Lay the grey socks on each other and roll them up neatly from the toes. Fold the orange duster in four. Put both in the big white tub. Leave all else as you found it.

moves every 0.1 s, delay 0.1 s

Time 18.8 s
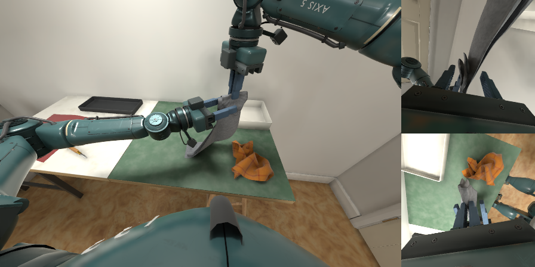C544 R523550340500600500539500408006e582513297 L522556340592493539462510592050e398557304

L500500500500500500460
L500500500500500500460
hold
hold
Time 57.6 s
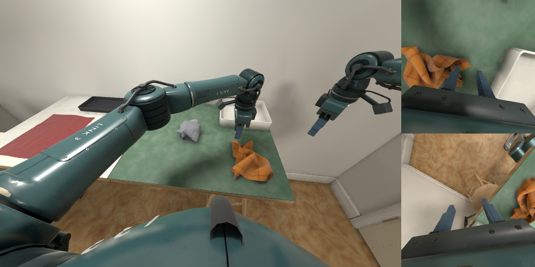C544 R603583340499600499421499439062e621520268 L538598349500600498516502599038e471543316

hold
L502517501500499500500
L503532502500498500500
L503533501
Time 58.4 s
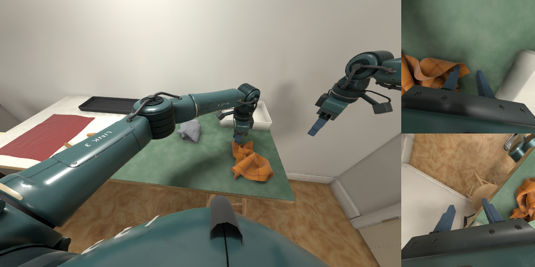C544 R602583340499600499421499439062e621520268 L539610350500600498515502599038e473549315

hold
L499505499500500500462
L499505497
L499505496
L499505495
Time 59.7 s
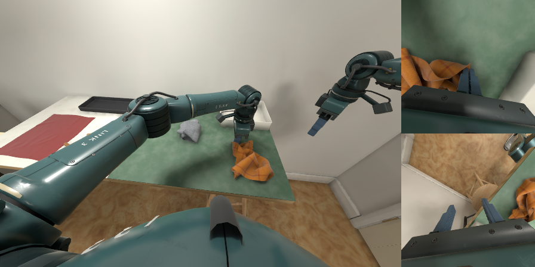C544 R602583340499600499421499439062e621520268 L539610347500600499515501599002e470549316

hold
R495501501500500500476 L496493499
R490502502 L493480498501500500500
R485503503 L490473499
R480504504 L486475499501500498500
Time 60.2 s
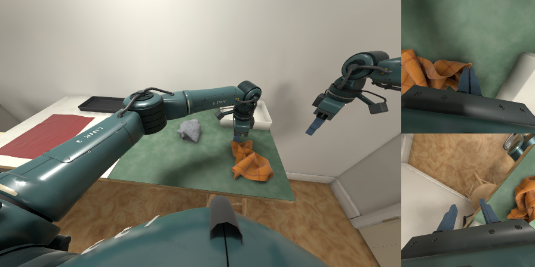C544 R599584341499600499421499439043e620520269 L536603346501600500515500599002e466545318

R468508506 L479483499500499496500
R457510508 L473490499499499495500
R452511510e480495523 L470493498498500494500
R451511510e478496524 L469494497498500493500
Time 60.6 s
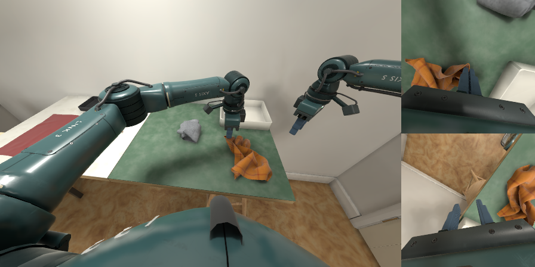C544 R585587343499600499421499439038e616520274 L527598346506600499514500599002e455544320

R452510509 L469494497499499493500
R452511509 L469494498499499494500
R452511509 L469495498499500494500
R455510508 L471495498499500494500
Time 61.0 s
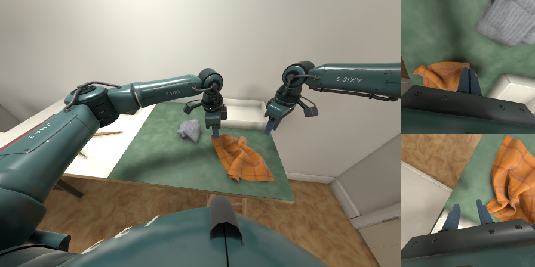C544 R564592347499600499421499439038e606520285 L514595345516599498513500599002e436545321

R472506506 L482497499
L494499500
hold
hold
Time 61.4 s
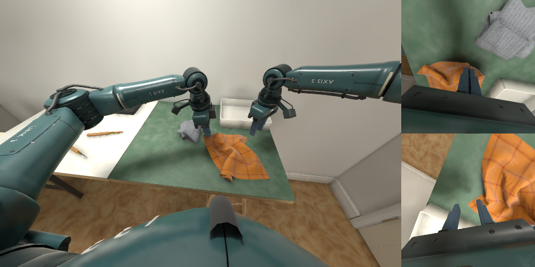C544 R554594349499600499421499439038e599521291 L508594344521598497513500599002e426546319

hold
L500500500
R497507504500505500500
R492520510500515500500
R489530514500520500500
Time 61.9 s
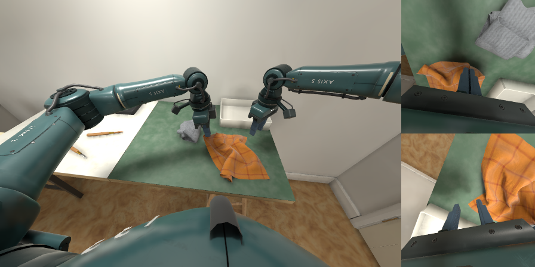C544 R554596351499600499418499443038e597523293 L508594344520598497513500599002e426546319

R490532515500521500500
R493527511500515500500e485512510
R497521505501507500500
R499513502501502500500
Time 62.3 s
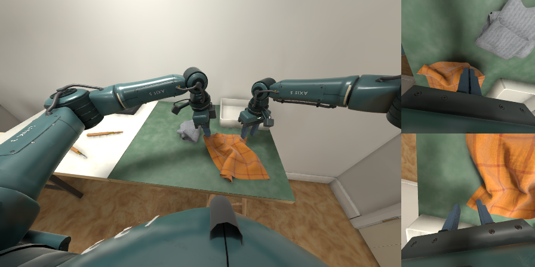C544 R550608355499600499406498466038e591529297 L508594344520598497513500599002e426546319

R500506500
hold
hold
hold
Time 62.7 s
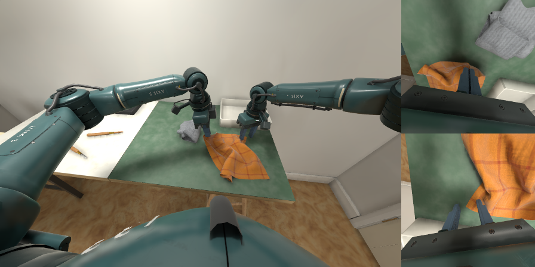C544 R550609356498600500406498467038e591529298 L508594344520598497513500599002e426546319

R499505499500500499462
R498504499
R496504498
R497504498
R498504498
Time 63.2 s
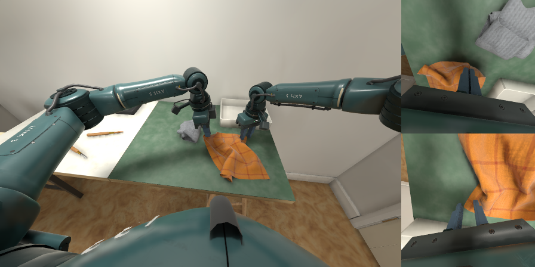C544 R548609356498600500406498467016e590529298 L508594344520598497513500599002e426546319

R499505499
R498505499
R497505498
R496505497
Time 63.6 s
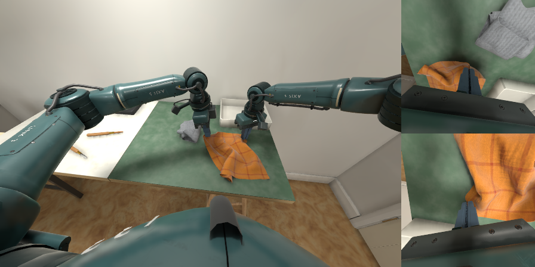C544 R547609355499600500406499467002e590529298 L508594344520598497513500599002e426546319

R497505497
R498505498
hold
hold
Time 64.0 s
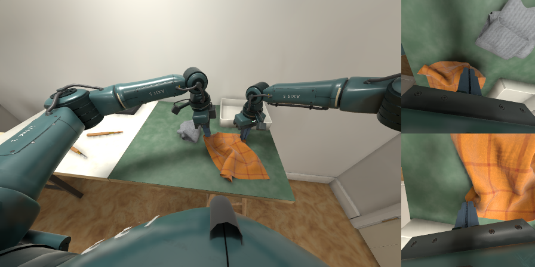C544 R546609355499600500406499467002e589528298 L508594344520598497513500599002e426546319

R499491498
R500477498
R500467499 L500499500
R501465497500498501500 L500497499
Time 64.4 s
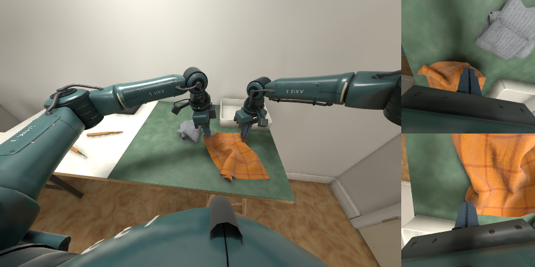C544 R546601354499600500406499467002e590524297 L508594344520598497513500599002e426546319

R502465491501493501500 L500488494
R505464483501487502500 L500478488
R507463475502482503500 L501469483
R509463471502479503500 L501466481
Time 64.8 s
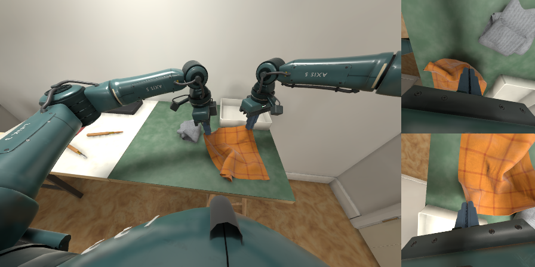C544 R547588349497600501411498455002e595519293 L508588341521598497513500599002e425544319

R509463469503478503500e527483472 L501464480
R508463469503478503500 L501464480
R508463469502478503500 L502463480
R509464469502478503500 L502463480
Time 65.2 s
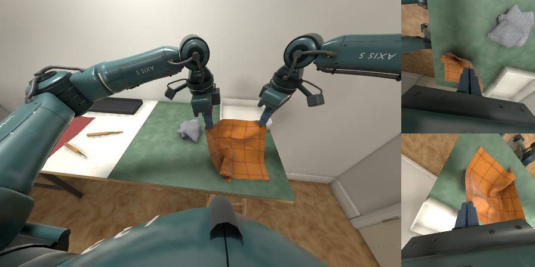C544 R551572336491600504430497429002e607512281 L508572333520598498513500599002e425537319

R509464469502478503500 L501464481
R509464469502478503500 L501464480
R509463469502478503500 L501464480
R509463469503478503500 L501464480
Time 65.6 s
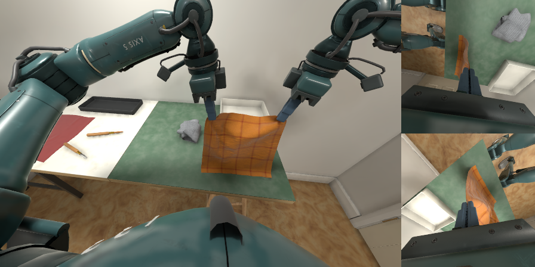C544 R555557323485599504457498410002e616510269 L509556324520598498513500599002e426529318

R508463469503478503500e512497476 L501464481
R508466471502479503500e509496479 L501466482
R505479481501487502500 L501479489
R502493493 L500493496
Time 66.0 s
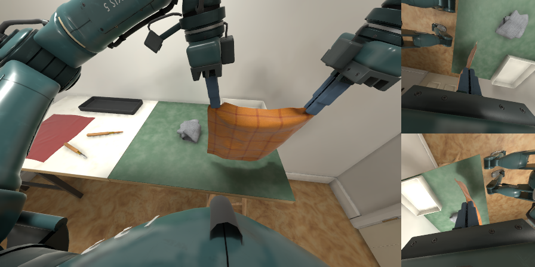C544 R559541310479598503487501401002e622509258 L509542316520598498513500599002e429519317

hold
L500500501500500499500
hold
hold
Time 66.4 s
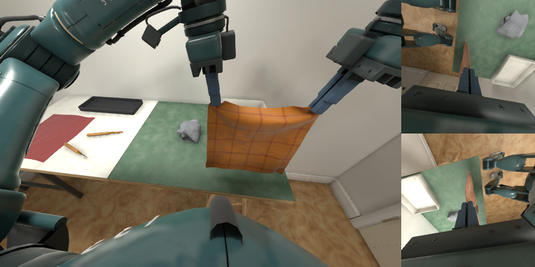C544 R559541310479598503487500401002e622509258 L509541316521598497513500599002e429519317

hold
hold
hold
hold
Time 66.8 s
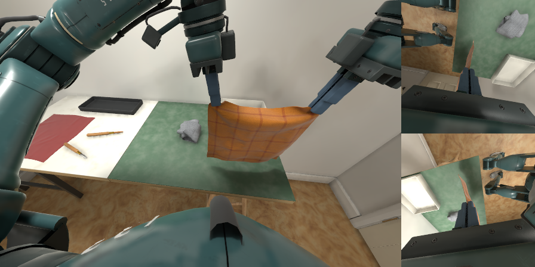C544 R559541310479598503487500401002e622509258 L509541316521598497513500599002e428519317

R500500500500499500500
hold
hold
hold
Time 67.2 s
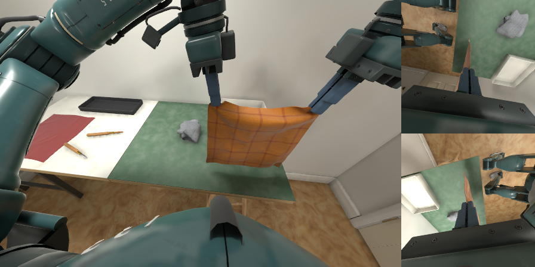C544 R559541310479598503488500401002e622509258 L509541316521598497513500599002e428519317

hold
hold
hold
hold
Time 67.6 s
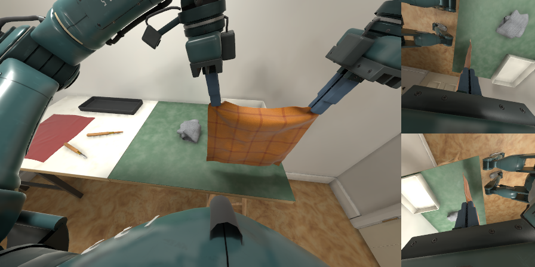C544 R559541310479598503487500401002e622509258 L509541316521598497513500599002e428519317

hold
hold
R501516512 L502516512
R503531525 L503531524
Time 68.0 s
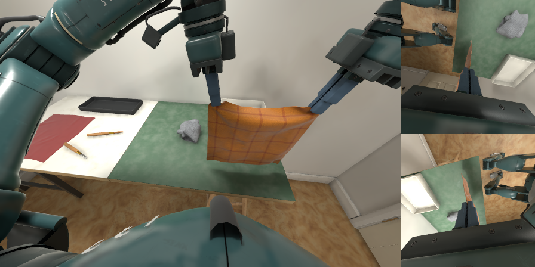C544 R559542310479598503487500401002e622509258 L509542317521598498513500599002e428519317

R504538532 L503539532
R504537532 L504537532
R504535532 L504535533
R505534534 L504533534
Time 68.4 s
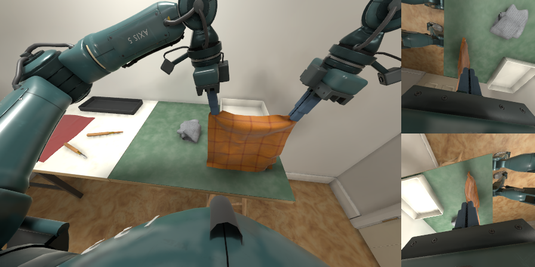C544 R560557323479598502488500401002e621514264 L511558330521598497513500599002e428528319

R505533535e490507519 L504533535
R505533534 L504533535
R505532534501500499500 L504532535
R505532535 L504532535
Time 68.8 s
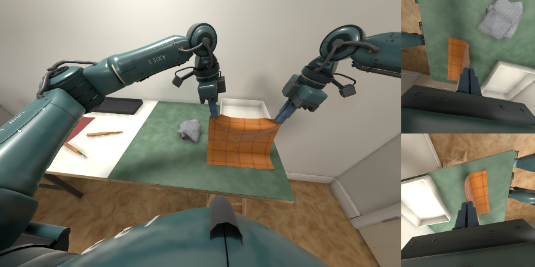C544 R562572338479598502487500401002e617518273 L512572344521598497513500599002e432535320

R505532536 L504532536
R505531536 L505531536
R506530537 L505530537
R505527534 L504528535
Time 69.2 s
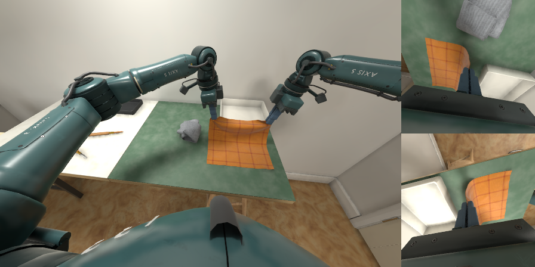C544 R565587355479598503488500401002e608527286 L515587362521598497513501599002e441542321

R503517521 L502517522
R501506508
L500499500
hold
